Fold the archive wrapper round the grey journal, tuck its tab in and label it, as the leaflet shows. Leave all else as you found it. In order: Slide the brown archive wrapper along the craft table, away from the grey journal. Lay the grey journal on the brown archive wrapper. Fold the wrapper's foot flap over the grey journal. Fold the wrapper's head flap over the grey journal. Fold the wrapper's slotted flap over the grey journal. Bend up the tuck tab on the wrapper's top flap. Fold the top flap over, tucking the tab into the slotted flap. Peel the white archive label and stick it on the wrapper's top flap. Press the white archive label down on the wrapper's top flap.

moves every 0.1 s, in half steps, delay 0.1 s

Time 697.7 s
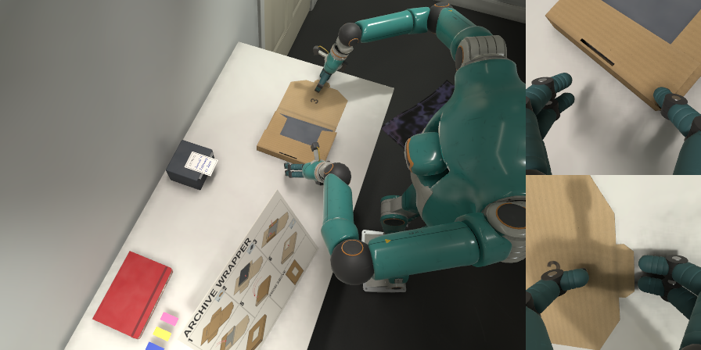C564 R547808492469595494540519590046t500468630i512531630m488531630e639751510 L528799402470579553595518526085t500552645i512450647m488450646e543717305

R500510500
hold
hold
R498508492508498496500m500502503
R495508486515500491500 Lt500503500
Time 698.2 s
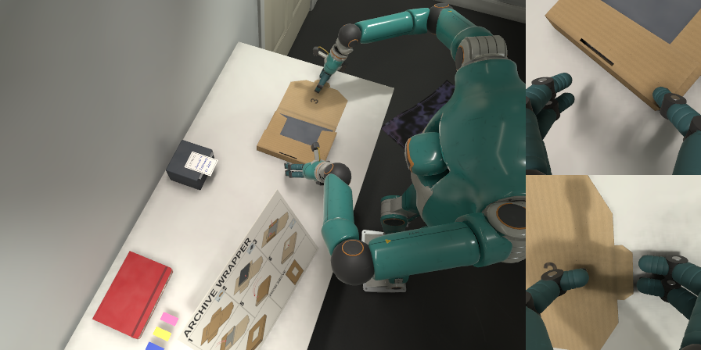C564 R547809492469595495540517590046t500468630i512531630m488530629e638752510 L528799402470579553595518526084t500551646i512450647m488450646e543717305

R493506486514500493500
R493506488510500495500m500502503
R496506492508500498500
R496506494510500495500
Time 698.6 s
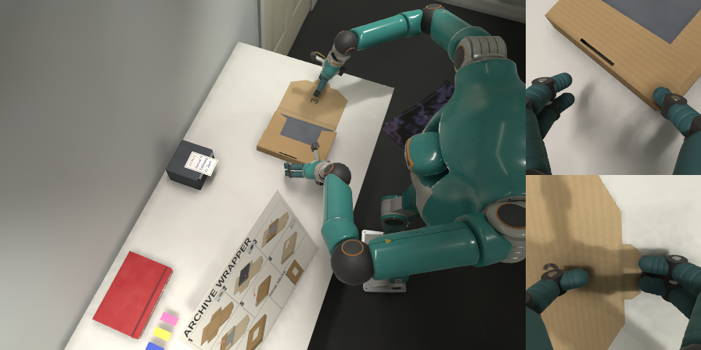C564 R546809490474597505540506592047t500468630i512531630m488533630e633752510 L528799402470579553595518527085t500552646i512450647m488450646e543717305

R496506494517500491500m500499502 Lt500503500
R496502494523500489500
R496500494525500488500m500498501
R496498492523500491500m500497500
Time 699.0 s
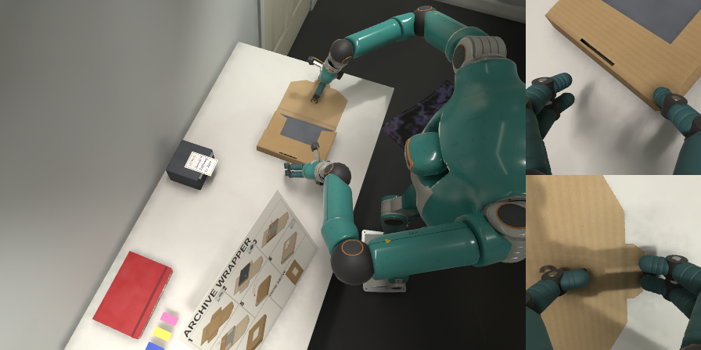C564 R546809489481596519540490591047t500468629i512531630m488534633e626753509 L528799402470579553595518527085t500552645i512450647m488450646e543717305

R495498490520500493500m500496499
R495500490516500493500m500498498e467502492
R495500490512500493500t500498501
R493500490508500496500t500497502
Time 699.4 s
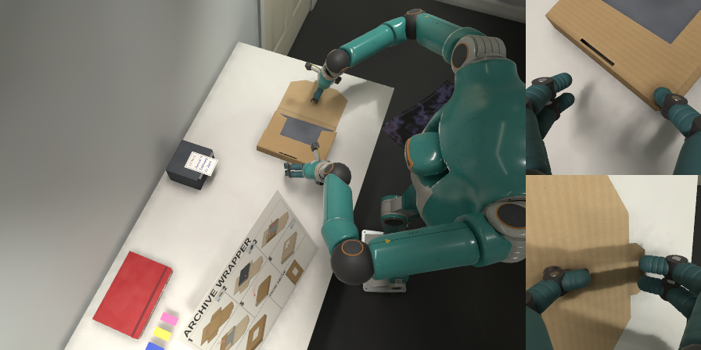C564 R545808487486594532539476589044t500470629i512531630m488531631e619754507 L528799402470579553595518527085t500552645i512450647m488450646e543717305

R493502488
R495504488t500497502
R495504490496500500500t500497501
R496506492492500502500
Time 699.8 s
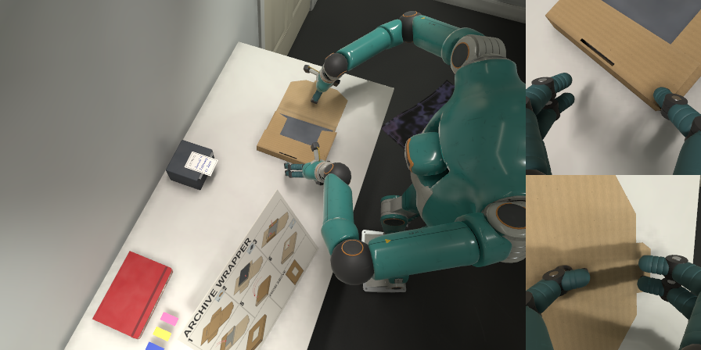C564 R544808485487593533539474589045t500469630i512531630m488531631e615755505 L528799402470579553595518527085t500552645i512450647m488450646e543717305

R496508494490500505500t500497501
R498508494486500507500t500496501 Lt500503501
R498508492482500507500
R496508492484500507500
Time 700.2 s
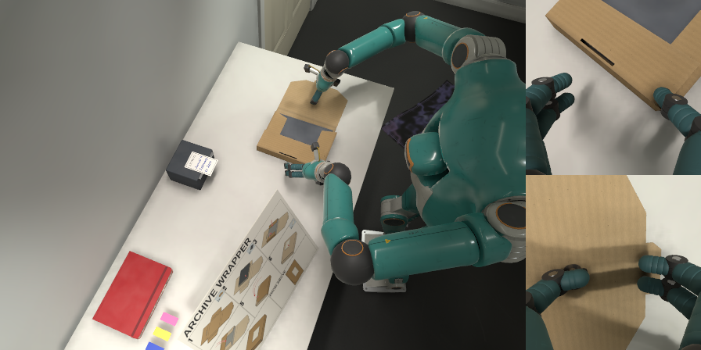C564 R543808483482595524539484591046t500468629i512531630m488531631e618755506 L528799402470579553595518527085t500552645i512450647m488450646e543717305

R496508494488500505500
hold
R505498510506500496500 Lt500503500
R509492521516500493500
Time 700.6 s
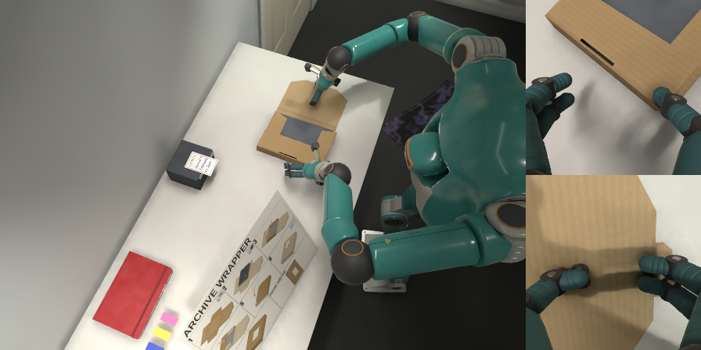C564 R543809482480596518540491591047t500467629i512531630m488531631e621756506 L528799402470579553595518526085t500552646i512450647m488450646e543717305

R512490531508500498500t500500501
R514490531492500504500i500501500m500501500
R521490517481502513500
R528488498475502524500t500500501i500502502m500502502e583478519
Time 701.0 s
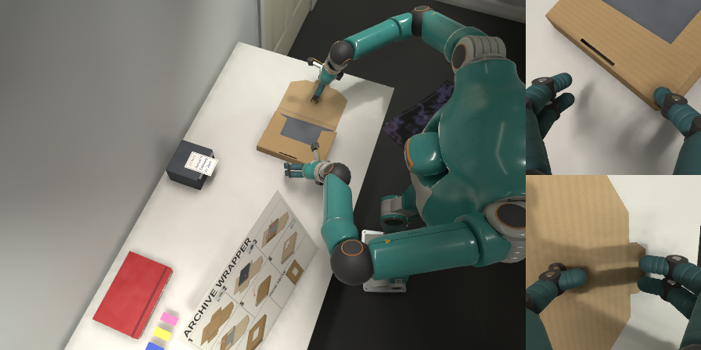C564 R546807488479596519540491591049t500466631i512531630m488531631e624753508 L528799402470579553595518526085t500552646i512450647m488450646e543717305

R535486490474502528500
R537484488474502526500i500502503m500503503
R532486492472502526500
R522490495474500526500t500500501m500501501 Lt500502500
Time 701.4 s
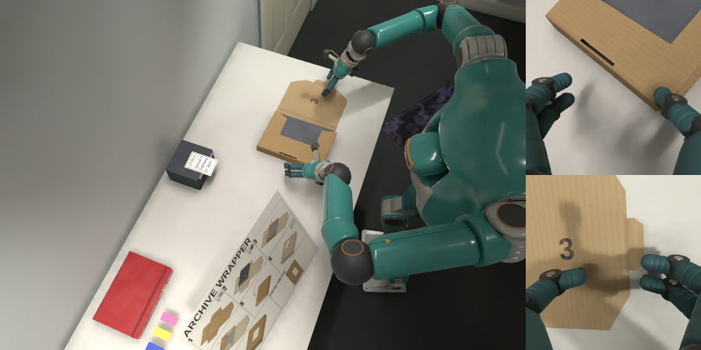C564 R553803485461592500540517590051t500465631i512534633m488534633e644748511 L528799402470579553595518526085t500552646i512450647m488450646e543717305

R512502497485500517500
R502516496t500499501
R496526494
R496528494
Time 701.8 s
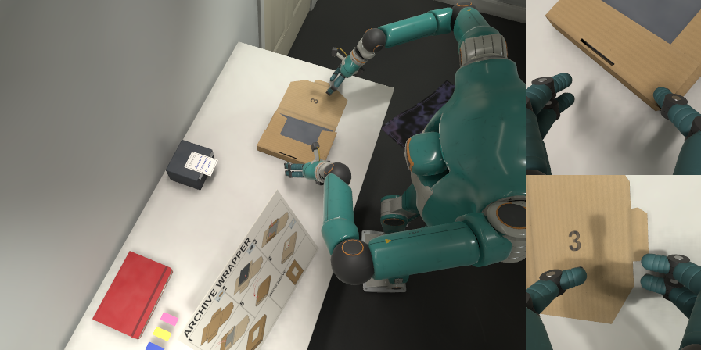C564 R555804484452587491538530588052t500465633i512534634m488535634e656750509 L528799402470579553595518527085t500552645i512450647m488450646e543717305

R498518496
R500510498 Lt500502501
hold
Rm500502502
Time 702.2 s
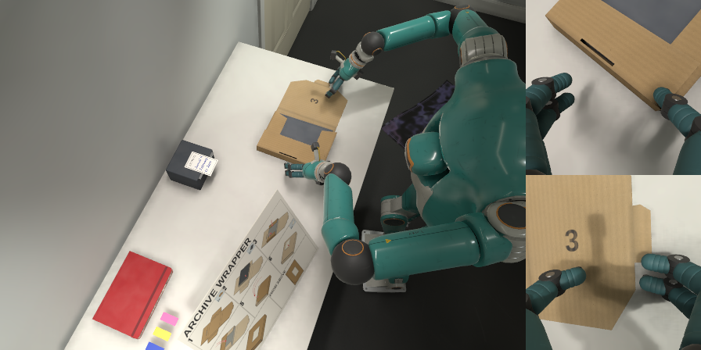C564 R554806484452587492538529588052t500464633i512534634m488533632e655752508 L528799402470579553595518527085t500552645i512450647m488450646e543717305

R500508500t500501499i500499499m500501501
R498502508498500494500
R497498516497498490500t500502498m500500501
R489496523499498488500t500503499i500499500m500498499
R481500523501498486500t500505499i500496500m500495498 Lt500503500
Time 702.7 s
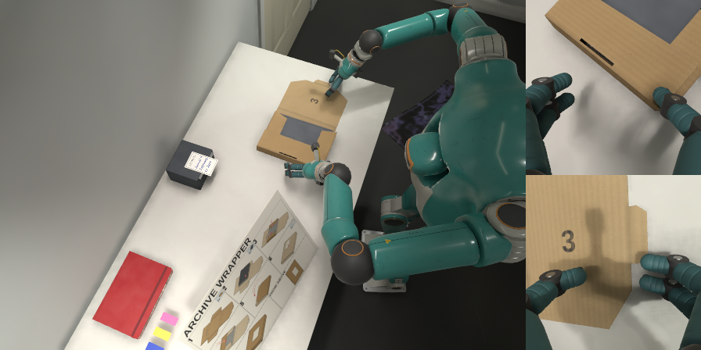C564 R554806485456589491538528588051t500466632i512533633m488534633e653750509 L528799402470579553595518527085t500552646i512450647m488450646e543717305

R471504524503496484500t500509498i500493499m500492497
R467508522507496484500t500499500i500500499m500500499
R471512516513498485500t500504497i500496496m500497498
R479516509515500487500t500496499i500502498m500503500
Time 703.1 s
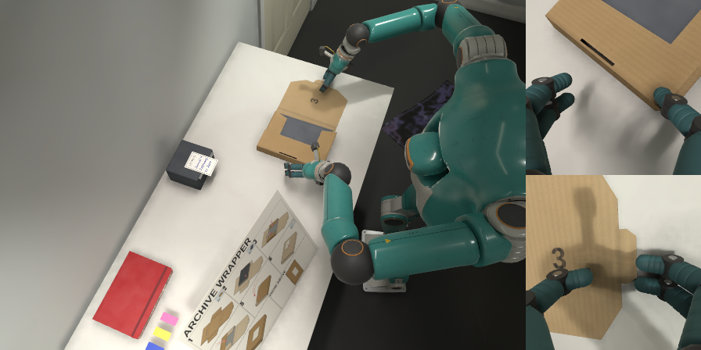C564 R549807490466594493539521590039t500472630i512529632m488528631e642748512 L528799402470579553595518527085t500552645i512450647m488450646e543717305

R486514501511500491500
R492508494t500496501
R495506490504500498500m500502501
R495506488504500498500
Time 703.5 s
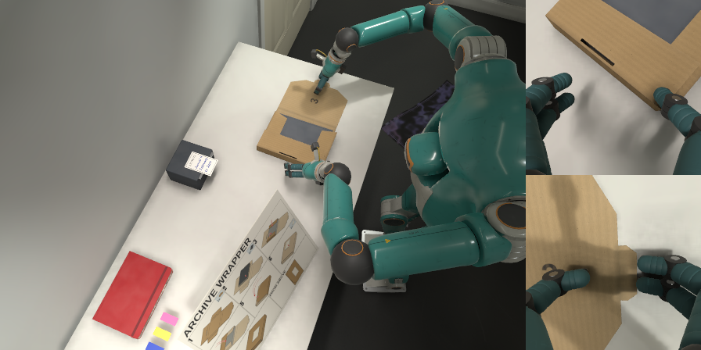C564 R546809491472596501540511591044t500469629i512530630m488530630e634749511 L528799402470579553595518527085t500552645i512450647m488450646e543717305

R495506490504500498500m500501501
R495506490504500498500
R498506492506500498500
R498506494508500498500
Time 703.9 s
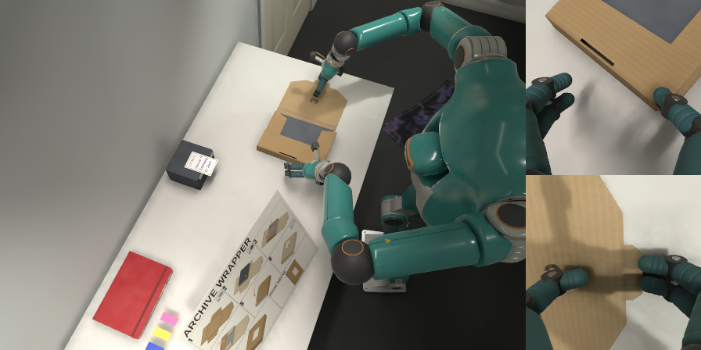C564 R545809489475597505540506591048t500467630i512530630m488534630e631750511 L528799402470579553595518527085t500552645i512450647m488450646e543717305

R498506494514500493500m500495501
R498502494519500491500
R498502496514500493500m500494501
R498502496506500498500i500499500m500495499
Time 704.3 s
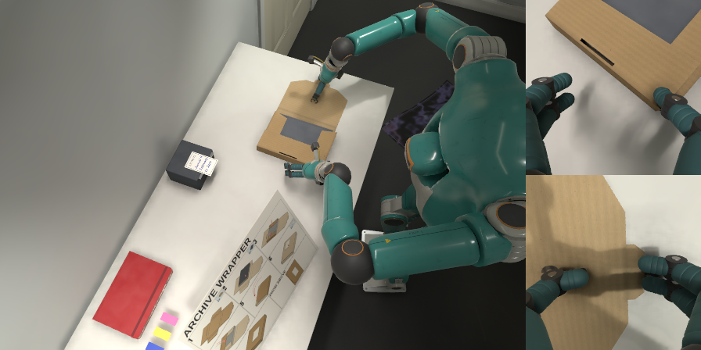C564 R545809489479597516540494591048t500468629i512530630m488535632e626751510 L528799402470579553595518527085t500552645i512450647m488450646e543717305

Rt500502500i500497500m500494498
Ri500498500
Rt500501501m500495498
R498502496504500498500t500499501i500501500m500496498
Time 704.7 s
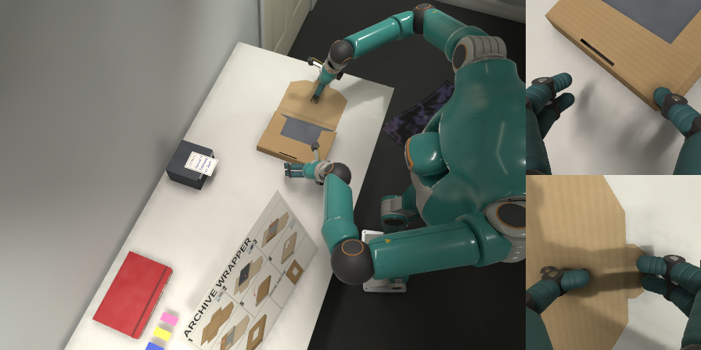C564 R545809489480596518540491591046t500469629i512529630m488535632e625751509 L528799402470579553595518527085t500552645i512450647m488450646e543717305

R498502494508500496500 Lt500502501
R498502494512500495500
R496500492514500495500t500498501i500501500m500496499
R495500490514500493500 Lt500503501
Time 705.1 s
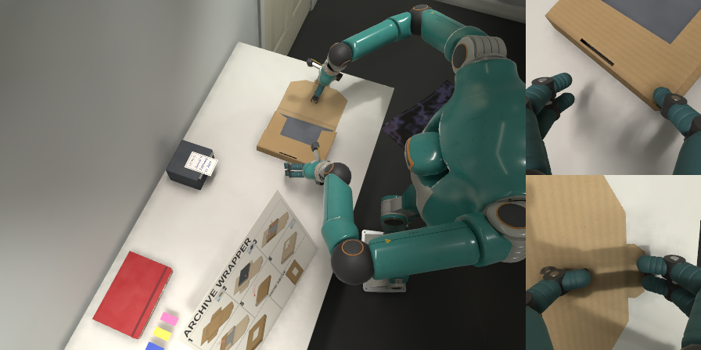C564 R545809488482596524540485590046t500470629i512529630m488535632e622752509 L528799402470579553595518527085t500552646i512450647m488450646e543717305

R495500490514498493500
R495502488512500495500
R493502488508500496500t500499500i500501500 Lt500503500
R493504488t500498500
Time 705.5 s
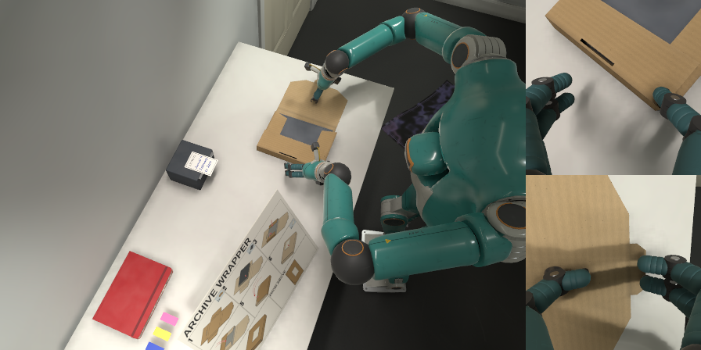C564 R545808487486593533539474588045t500470629i512530630m488533631e617753506 L528799402470579553595518526085t500552646i512450647m488450646e543717305

R495504488500500500500e490500497
Rt500497501
Rt500497501
R498502500t500497501 L498500500500500500500
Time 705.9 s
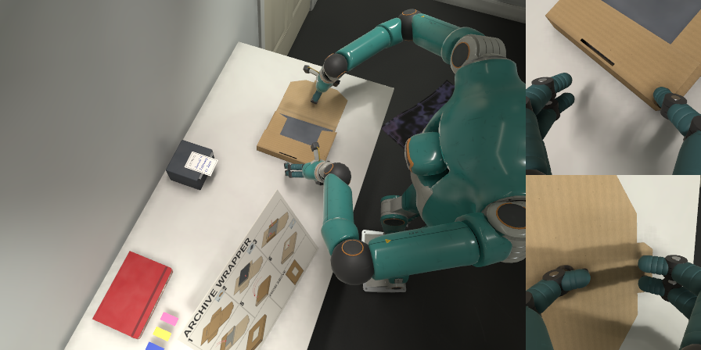C564 R544808485487593534539473588045t500469629i512531630m488532631e615753506 L528799402470579553595518527085t500552646i512450647m488450646e543717305

Rt500497501
Rt500497501 L498502502
R500502500 Lt500501499
hold
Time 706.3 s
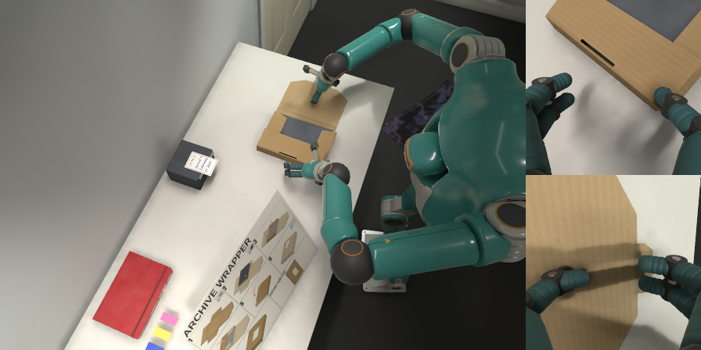C564 R543807485487593534539474588047t500468629i512531630m488532631e615753506 L528798402471579554595517526086t500553646i512450647m488450646e543717305

hold
R502504498498500500500 L500510498498498502500
R502506494494500502500 L502520498496498506500
R502508492490500505500 L502520498496498506500t500500501
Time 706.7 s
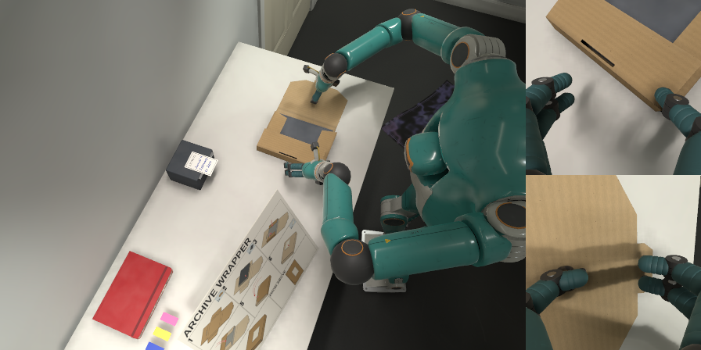C564 R544807485486593533539474588047t500467629i512531630m488532631e615753506 L528798402470579553595518527086t500553645i512450647m488450646e543717305

R500510492486500505500 L500520496t500500501
R496510492484500507500t500499501
R494510492482500507500
R496508494486500505500
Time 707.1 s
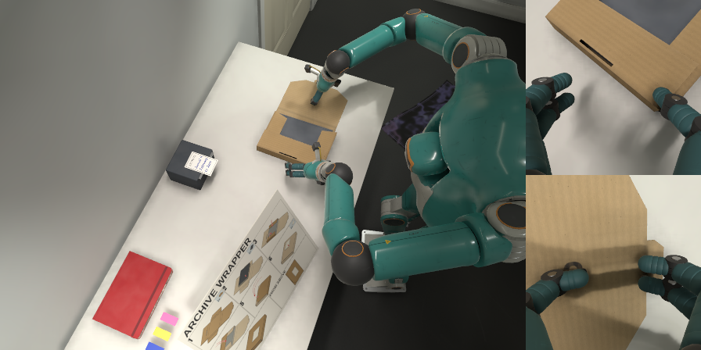C564 R543809483482595524540484590046t500468629i512531630m488532631e619754507 L528799402469578554594519527084t500551645i512450647m488450646e543718305

R498506496492500502500
R500500506504500500500
R505494518516500495500 Lt500503501
R510490529510500495500
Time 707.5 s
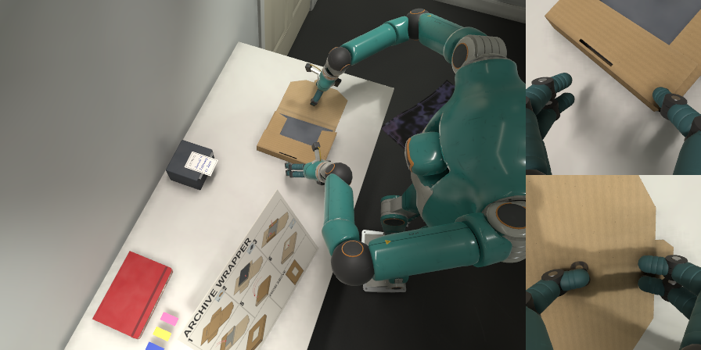C564 R543809482480596519540491591047t500467629i512531630m488532631e621754507 L528799402469579554594519527084t500551645i512450647m488450646e543718305

R514490535496500500500t500498501i500502501
R519488521485500511500t500499500
R526486502477500521500t500500501i500502502m500501501
R532486492474502526500e591472518
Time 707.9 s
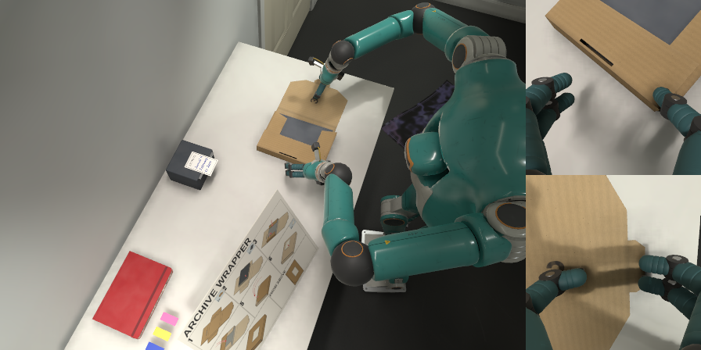C564 R546807488478596518540492591049t500465630i512532631m488532631e627750510 L528799402469579554594518527085t500552646i512450647m488450646e543718304

R535484490474502526500t500500501i500502502m500502502
R531484490474502528500m500502502 Lt500503500
R526486492474502528500t500499501
R516496497481500519500i500500501
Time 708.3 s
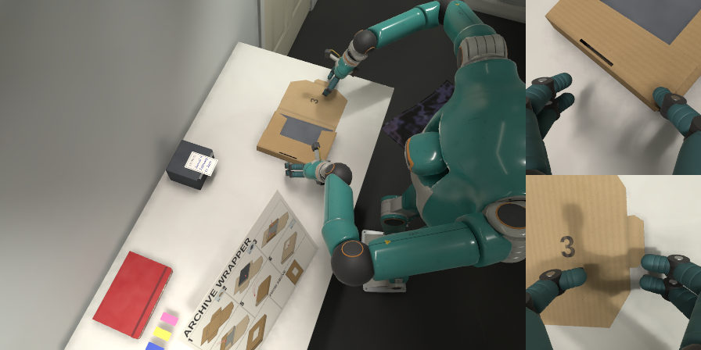C564 R553803485460591499540519590051t500465631i512534633m488534633e647745512 L528799402469579554594519527085t500551646i512450647m488450646e543718304

R504512498t500499501
R496524494
R494528494
R498520496
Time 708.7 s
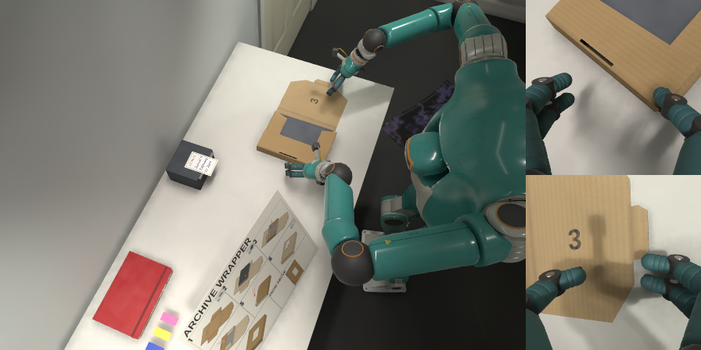C564 R555804484452587492538529588053t500464633i512534634m488535634e655747510 L528799402469579554594519527085t500552645i512450647m488450646e543718304

R500510498
R500508498
hold
Rm500502502
R498500506 Lt500503501
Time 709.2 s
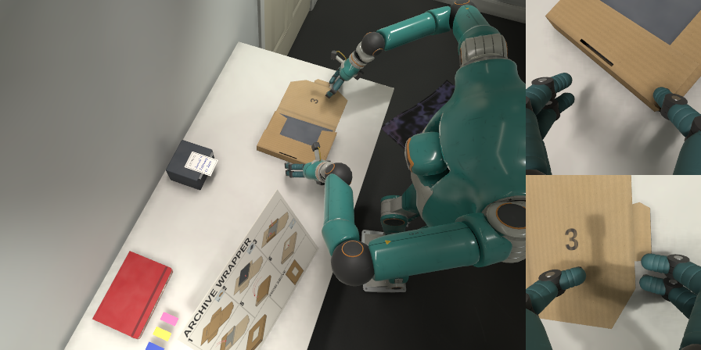C564 R555806483452587492538529588052t500464633i512534634m488533633e654748510 L528799402469579554594519527085t500552645i512450647m488450646e543718305

R497490518
R486488531m500502502
R468494536m500501500
R464502528m500499499
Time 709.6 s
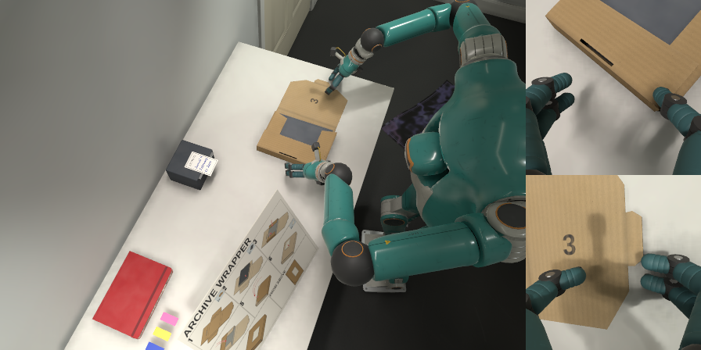C564 R554804487452587492538529588053t500464633i512534634m488535635e654746511 L528799402469579554594519527085t500552646i512450647m488450646e543718304

R469510516m500499499
R478512503
R488508495 Lt500504500
R493504490
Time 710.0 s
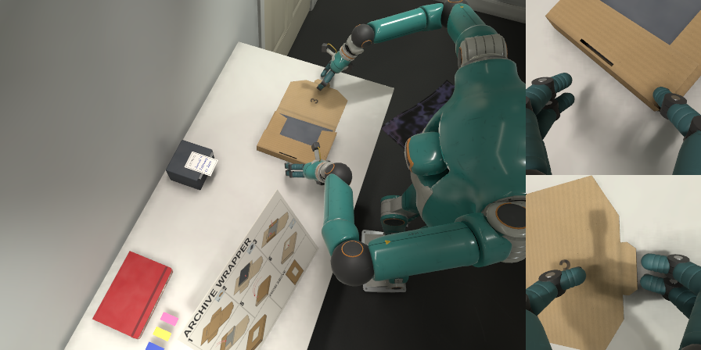C564 R547806491452587492538529588053t500464633i512534634m488534634e648748511 L528799402469579554594519527085t500552646i512450647m488450646e543718304

R495504488
R495504490
Lt500503500
R498504494m500498501
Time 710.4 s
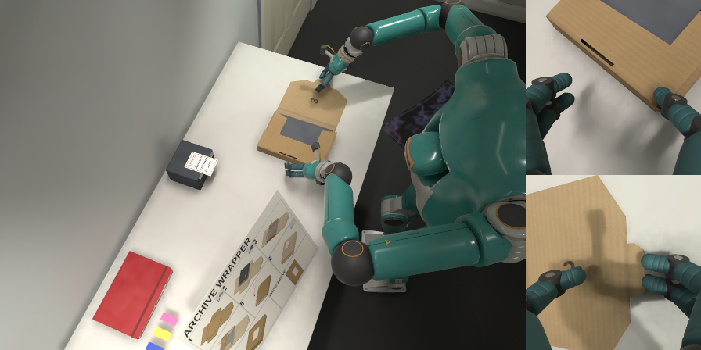C564 R546806489452587492538528588054t500464633i512534634m488536633e647749511 L528799402469579554594519527085t500552646i512450647m488450646e543718304

Rm500497501
R498498496
R498490496m500495501
R498474496494500502500e504482508
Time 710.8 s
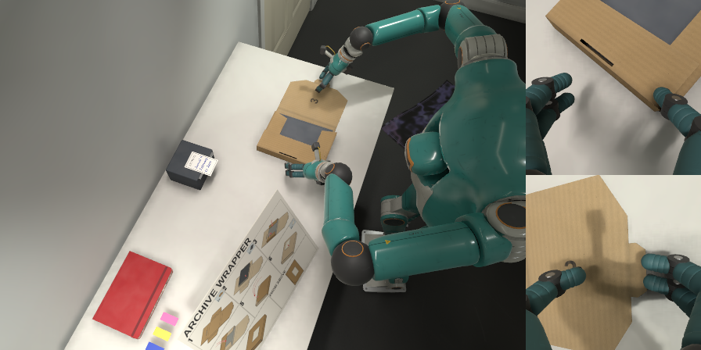C564 R546805489452588492538528588054t500464633i512534634m488538634e647749511 L528799402469579554594519527085t500552645i512450647m488450646e543718304

R498460496490500505500m500494500
R496450496484500507500m500494499
R494444494481500509500
R493442490479502509500m500496499
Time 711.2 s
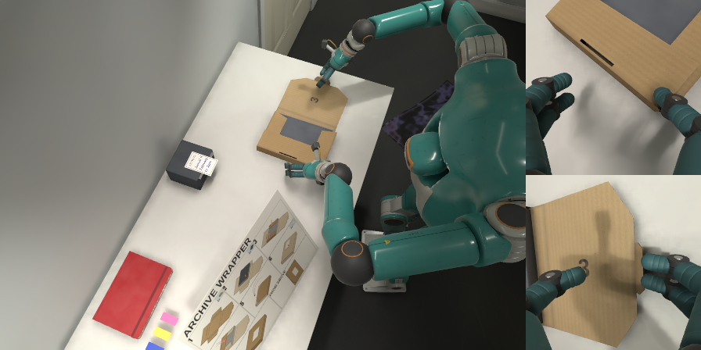C564 R546797488450585486537535586053t500464633i512534634m488535635e648745512 L528799402469579554594519527085t500552645i512450647m488450646e543718304

R493446486479500509500
R491450483479500509500
R489452479479500509500
R486456475480500507500m500499500
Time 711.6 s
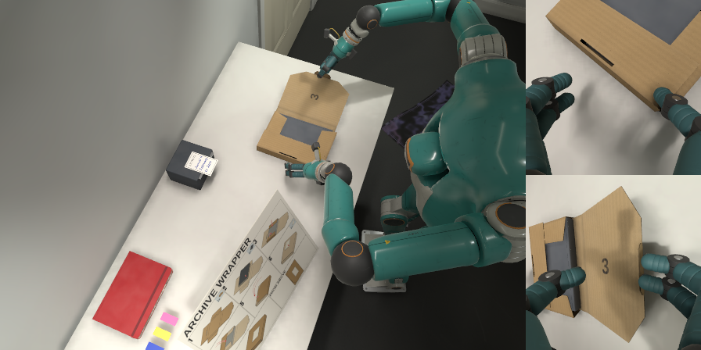C564 R544784485444578473534551579052t500464633i512534634m488532634e651743512 L528799402469579554594519527085t500552645i512450647m488450646e543718304

R484460471482500507500
R484468467484500507500 Lt500503501
R482476467488500505500m500500499
R486484475494500502500m500502500
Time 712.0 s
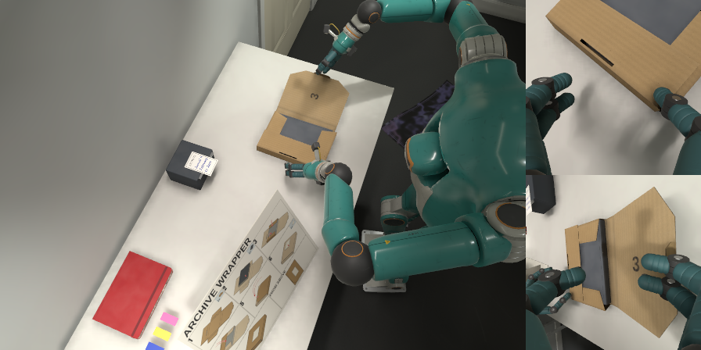C564 R542775478440571463531563571052t500464633i512534634m488532634e650745512 L528799402469579554594519527085t500552645i512450647m488450646e543718304

hold
hold
hold
Rm500501500
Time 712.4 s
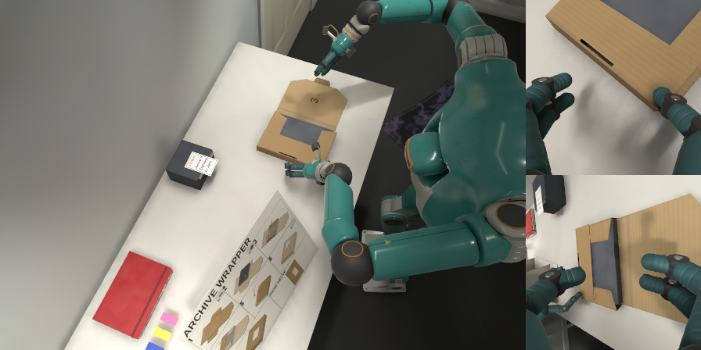C564 R540773475439569462530565569053t500464633i512534634m488534634e648746512 L528799402469579554594519527085t500552646i512450647m488450646e543718304

R500508508502500498500t500501499i500500499m500500499
R510524531509498491500
R519542551517496485500t500501499i500499500m500499500 Lt500503500
R523554555521494483500i500499499m500500499
R521564553525494480500t500501499i500499500m500500499
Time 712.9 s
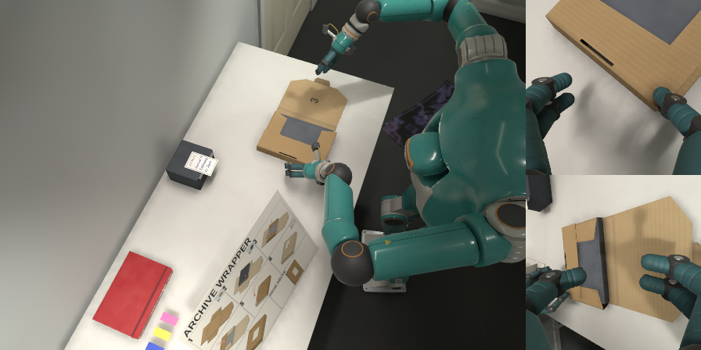C564 R543778481443575466533559574051t500465632i512534633m488533633e649743513 L528799402469579554594519527085t500552646i512450647m488450646e543718304

R517570547527496478500t500503500i500497499m500498499
R512572535525496478500t500502498i500498498m500498498
R507572522523496481500t500502499i500498499m500498499
R503564510519496485500t500499500i500501499m500500499 Lt500503500
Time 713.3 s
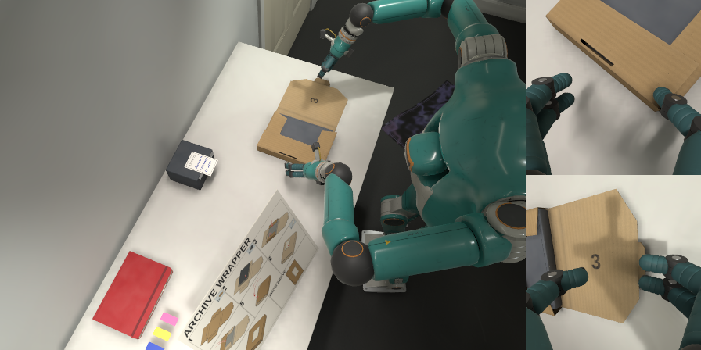C564 R547793491457588479537538585047t500467631i512531632m488532632e646740514 L528799402469579554594519527085t500552646i512450647m488450646e543718304

R500554504515498487500t500501501i500499500m500499500
R500544500513500489500t500505499i500496499m500496499
R498528498511500491500t500499500i500501500m500501500
R498516496510500493500t500499499i500501499m500501500
